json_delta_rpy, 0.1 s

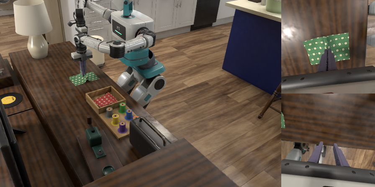R 346 -214 852, 0 1 -100, 0 -100 -1, 40. L 458 76 784, 1 0 -100, -100 -3 -1, 2. Base. Camera 955 1580 1659, -45 -70 -55, -85 52 3

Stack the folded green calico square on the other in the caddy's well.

{"left": {"position": {"x": 0.4, "y": 0.3, "z": 22.0}, "rotation": {"roll": 0.0, "pitch": -0.1, "yaw": 3.0}, "grip": 0.01}}
